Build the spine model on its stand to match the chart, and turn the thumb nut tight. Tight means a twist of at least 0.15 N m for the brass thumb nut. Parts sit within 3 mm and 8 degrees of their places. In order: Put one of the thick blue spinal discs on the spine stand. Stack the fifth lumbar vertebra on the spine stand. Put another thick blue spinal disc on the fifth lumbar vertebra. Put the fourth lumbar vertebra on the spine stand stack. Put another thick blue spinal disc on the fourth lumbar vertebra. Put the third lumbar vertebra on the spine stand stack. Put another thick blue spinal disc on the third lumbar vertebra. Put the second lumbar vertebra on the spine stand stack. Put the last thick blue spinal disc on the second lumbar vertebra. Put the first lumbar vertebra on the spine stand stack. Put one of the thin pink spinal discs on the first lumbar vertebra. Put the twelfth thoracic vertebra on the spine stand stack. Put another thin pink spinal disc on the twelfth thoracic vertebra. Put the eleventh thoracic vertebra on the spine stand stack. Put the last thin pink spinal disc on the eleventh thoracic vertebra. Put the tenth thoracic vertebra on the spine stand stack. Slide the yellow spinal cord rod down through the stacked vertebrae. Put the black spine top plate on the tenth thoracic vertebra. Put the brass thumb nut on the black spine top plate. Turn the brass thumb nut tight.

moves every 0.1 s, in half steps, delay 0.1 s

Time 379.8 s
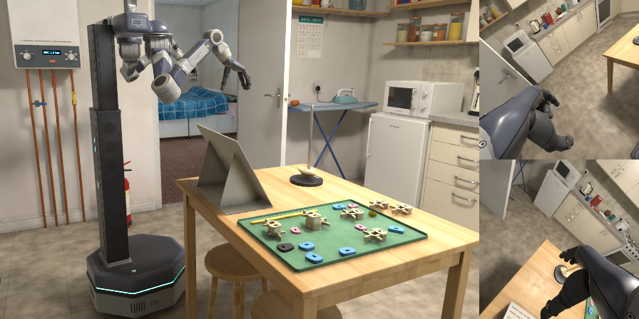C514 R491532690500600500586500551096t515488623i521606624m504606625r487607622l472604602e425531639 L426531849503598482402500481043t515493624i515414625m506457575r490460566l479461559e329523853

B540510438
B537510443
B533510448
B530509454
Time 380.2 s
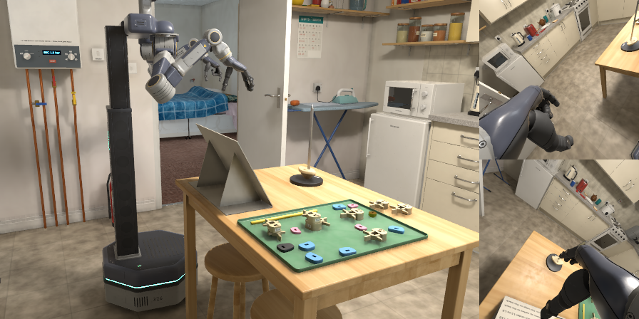C514 R494532679500600500594500534096t515488623i521606624m504606625r487607622l472604602e418531641 L460530847500598482400500500043t515493624i515414625m506457575r490460566l479461559e366523870

B526507460
B522506466
B517505473
B513504480
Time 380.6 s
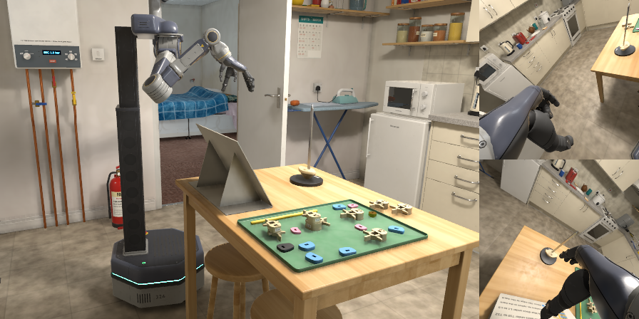C514 R494532672500600500597500523096t515488623i521606624m504606625r487607622l472604602e414531643 L481531843497598482401499512043t515493624i515414625m506457575r490460566l479461559e392523877

B508503486
B504502493
B502502497
B505504496
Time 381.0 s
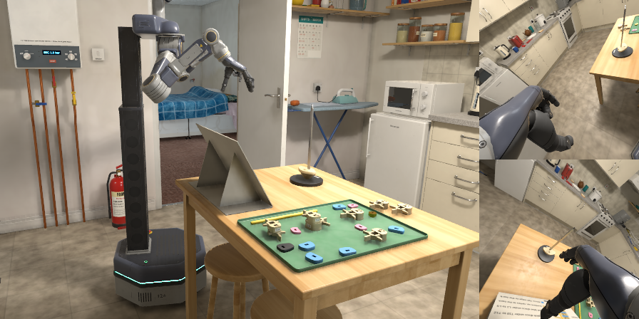C514 R494532669500600500598500519096t515488623i521606624m504606625r487607622l472604602e413531644 L486530841497598483401500515043t515493624i515414625m506457575r490460566l479461559e402523879

B511508492
B517512488
B521515484
B526519480
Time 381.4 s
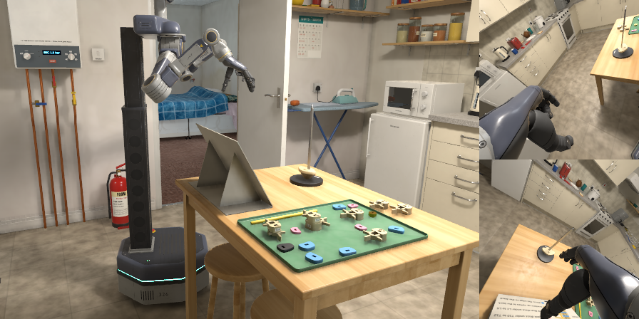C514 R496532671500600500599500516096t515488623i521606624m504606625r487607622l472604602e414531648 L493530842497598483402500518043t515493624i515414625m506457575r490460566l479461559e408523883

B531522476
B535525473
B538528470
B542531468
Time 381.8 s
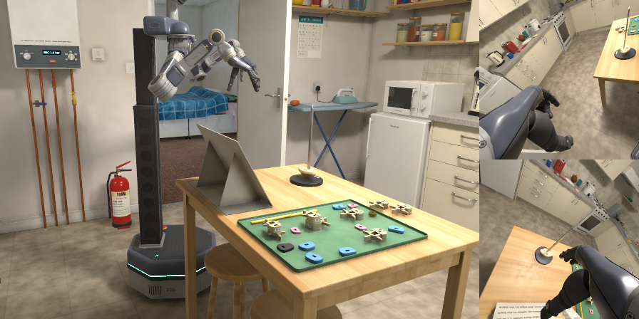C514 R501532676500600500600500509096t515488623i521606624m504606625r487607622l472604602e418531658 L512530847495598483403500526043t515493624i515414625m506457575r490460566l479461559e429523893

B546533465
B549535462
B552536460
B554538459
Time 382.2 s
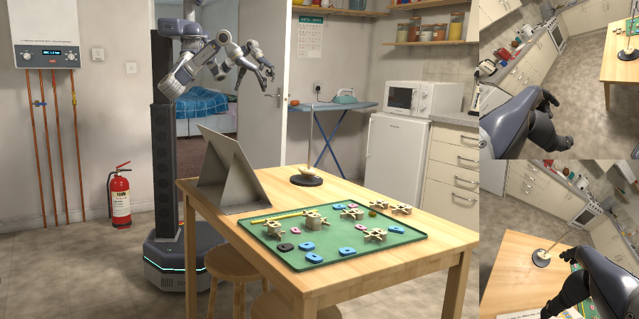C514 R510532682500600500600500497096t515488623i521606624m504606625r487607622l472604602e424531673 L539530851493598484407500536043t515493624i515414625m506457575r490460566l479461559e461523905

B556539457
B557540456
B558540456
B558541456
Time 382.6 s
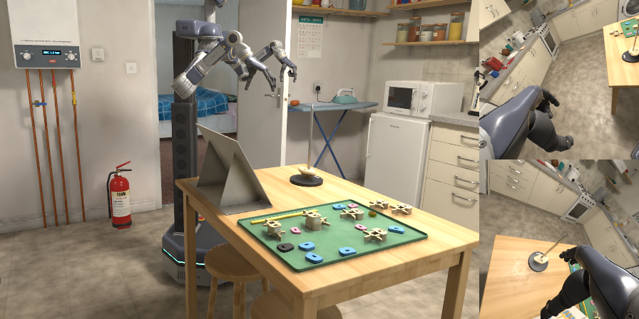C514 R521532688500600500599500484096t515488623i521606624m504606625r487607622l472604602e435531690 L573530852491598485413500549043t515493624i515414625m506457575r490460566l479461559e502523915

B558541455
B558540455
B557539456
B555539458
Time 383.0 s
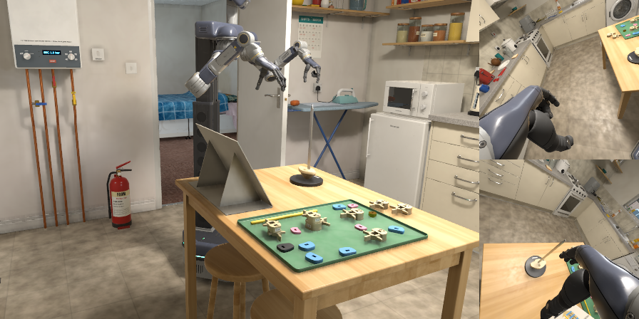C514 R533532692500600500596500470096t515488623i521606624m504606625r487607622l472604602e448531706 L607530847489598486420500560043t515493624i515414625m506457575r490460566l479461559e545523920

B553538459
B551536461
B548534463
B545532466
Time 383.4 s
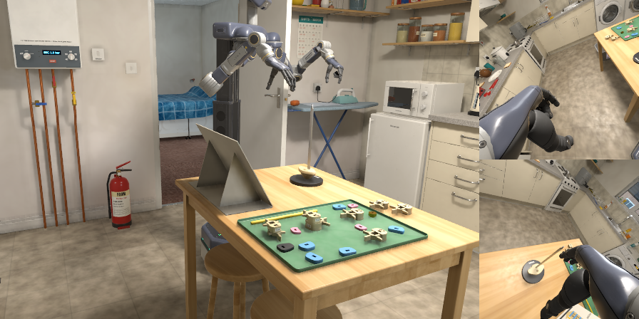C514 R544532695500600500591500459096t515488623i521606624m504606625r487607622l472604602e462531720 L637531839487598488428500570043t515493624i515414625m506457575r490460566l479461559e586523919

B542530468
B538527471
B533524474
B529521477
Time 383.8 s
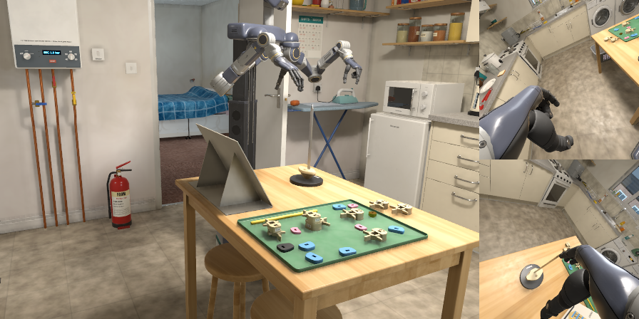C514 R553532696500600500587500450096t515488623i521606624m504606625r487607622l472604602e474531729 L660531830486598489435500576043t515493624i515414625m506457575r490460566l479461559e618523915

B524518481
B519514485
B514511489
B510507492
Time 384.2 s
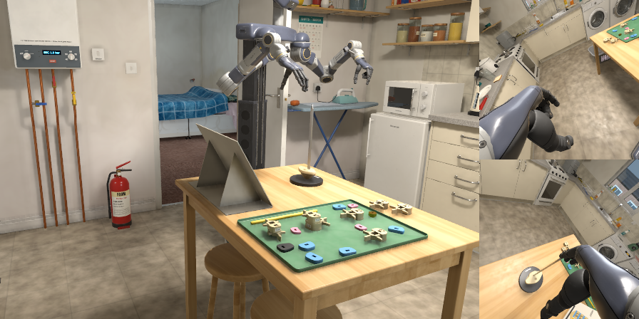C514 R558532696500600500584500445096t515488623i521606624m504606625r487607622l472604602e482531734 L672531824486598490440500580043t515493624i515414625m506457575r490460566l479461559e636523911

B505504496
hold
hold
hold
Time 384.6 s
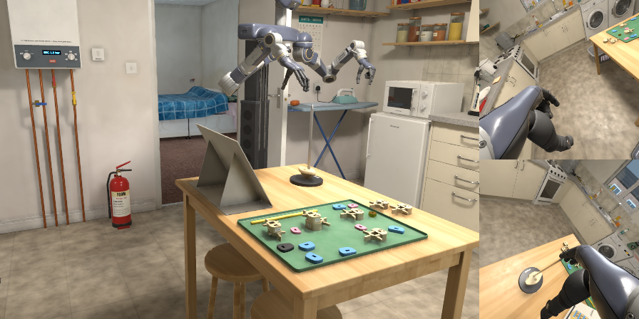C514 R559532696500600500583500444096t515488623i521606624m504606625r487607622l472604602e484531735 L674530823486598490441500580043t515493624i515414625m506457575r490460566l479461559e641523910

hold
hold
hold
hold
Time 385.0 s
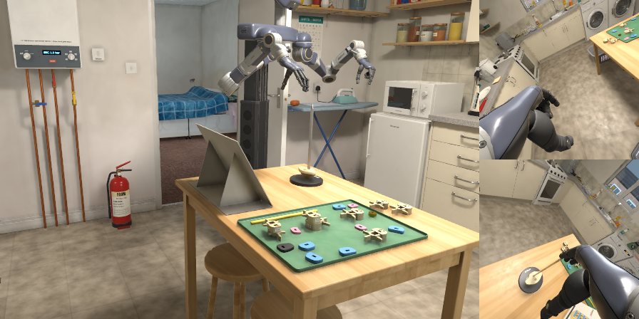C514 R559532696500600500583500444096t515488623i521606624m504606625r487607622l472604602e484531735 L674530823486598490441500580043t515493624i515414625m506457575r490460566l479461559e641523910

hold
hold
B501502498
B504505492
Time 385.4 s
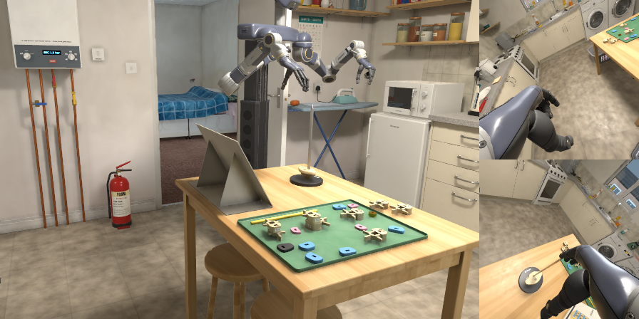C514 R559532696500600500583500444096t515488623i521606624m504606625r487607622l472604602e484531735 L674530823486598490441500580043t515493624i515414625m506457575r490460566l479461559e641523910

B509510484
B514514476
B518519469
B521523463
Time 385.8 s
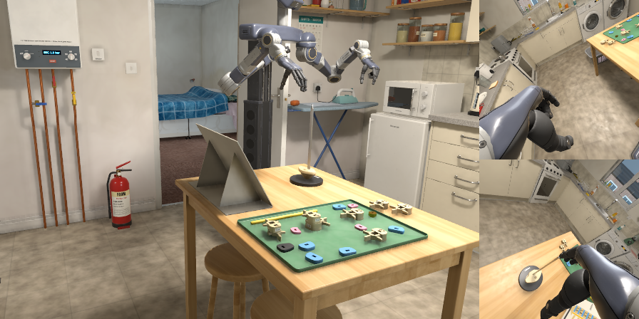C514 R557532697500600500580500440096t515488623i521606624m504606625r487607622l472604602e485531739 L679530817485598491445500584043t515493624i515414625m506457575r490460566l479461559e650523906

B525527456
B529530450
L500500502 B532534444
B535537439
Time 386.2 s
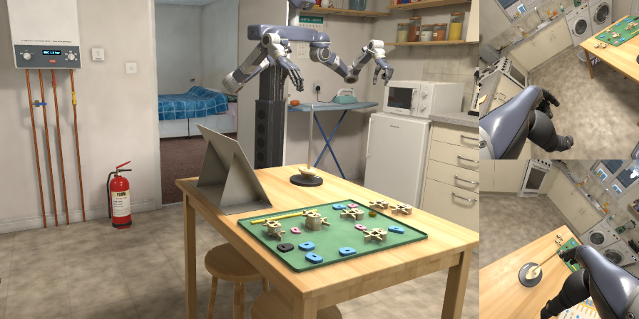C514 R554532700500600500570500429096t515488623i521606624m504606625r487607622l472604602e488531751 L693530801484598493458500591043t515493624i515414625m506457575r490460566l479461559e674523895

B538539434
B541541429
B544543426
B545545423
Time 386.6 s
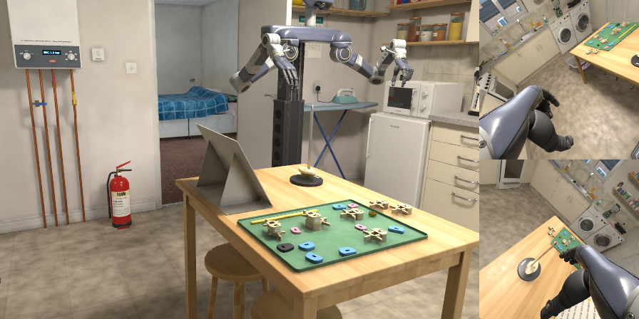C514 R551532705500600500554500416096t515488623i521606624m504606625r487607622l472604602e497531768 L708530775483598496478500598043t515493624i515414625m506457575r490460566l479461559e708523871

B546546421
B547547420
B548548419
B548548419
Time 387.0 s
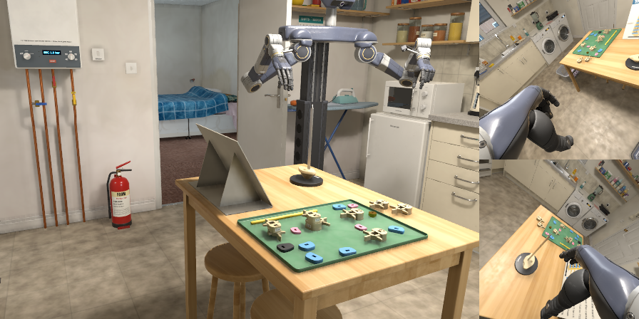C514 R549532711500600500532500405096t515488623i521606624m504606625r487607622l472604602e512531786 L718530741482598501502500600043t515493624i515414625m506457575r490460566l479461559e741523834

B548547419
B547546420
B546545422
B544544425
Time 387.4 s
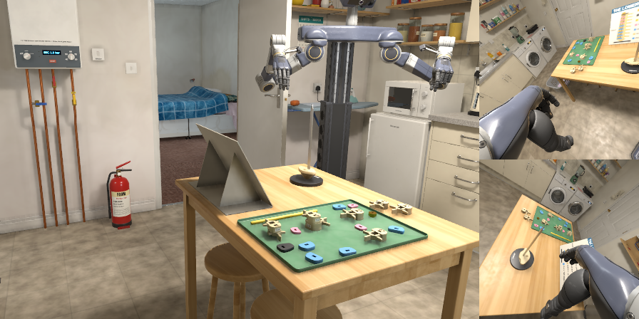C514 R549532718500600500507500400096t515488623i521606624m504606625r487607622l472604602e531531799 L720531704483598505527500596043t515493624i515414625m506457575r490460566l479461559e765523789

B542543428
B539540432
B536538437
B534535442
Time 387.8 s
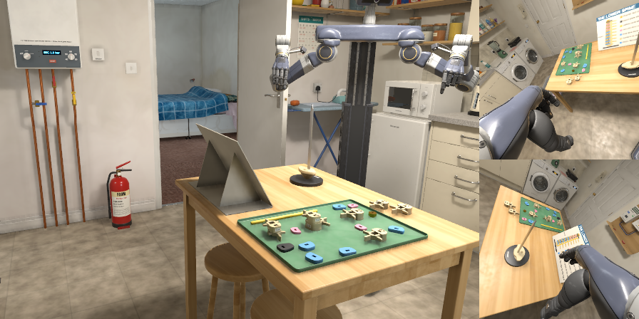C514 R549532723500600500485500401096t515488623i521606624m504606625r487607622l472604602e550531807 L714531673484598509548500588043t515493624i515414625m506457575r490460566l479461559e777523745

B531532447
B527528453
B522524460
B519520467
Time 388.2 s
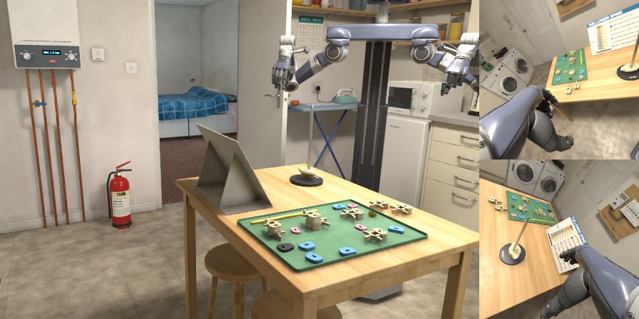C514 R550532727500600500470500405096t515488623i521606624m504606625r487607622l472604602e566531810 L705531651486598511561500579043t515493624i515414625m506457575r490460566l479461559e779523711

B515516473
B510512480
B506507488
B503503495
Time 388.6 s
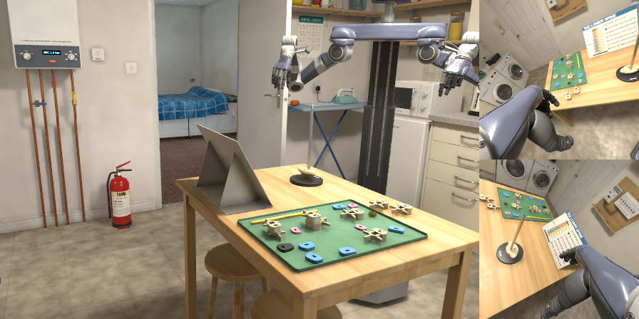C514 R551532729500600500462500407096t515488623i521606624m504606625r487607622l472604602e574531811 L699531642487598512567500574043t515493624i515414625m506457575r490460566l479461559e777523693

B503504496
B505509489
B510515480
B515521472
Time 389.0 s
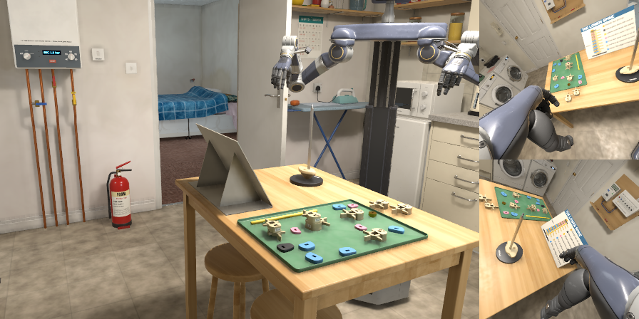C514 R551532731500600500460500408096t515488623i521606624m504606625r487607622l472604602e576531811 L697530640488599512569500573043t515493624i515414625m506457575r490460566l479461559e777523689

B520526465
B523531458
B527536451
B530540444
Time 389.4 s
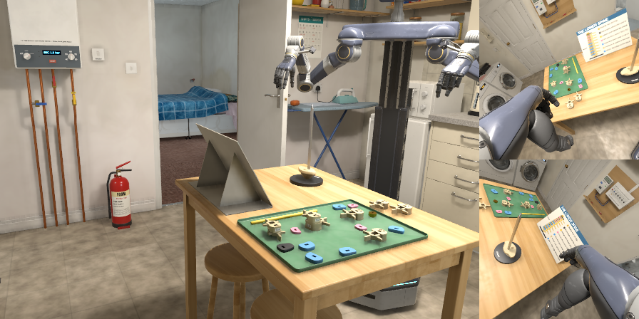C514 R555532732500600500450500414096t515488623i521606624m504606625r487607622l472604602e588530810 L690530625489598514577500564043t515493624i515414625m506457575r490460566l479461559e774523667

B533544439
B536547435
B539550431
B541552427
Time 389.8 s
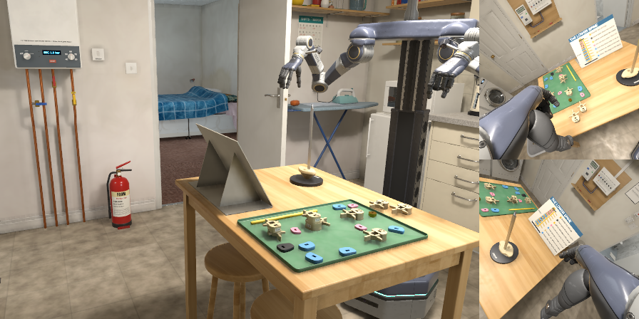C514 R563532736500600500434500425096t515488623i521606624m504606625r487607622l472604602e608531805 L673530604492598515588500548043t515493624i515414625m506457575r490460566l479461559e765523630

B542554425
B543555424
B543555423
B543554423
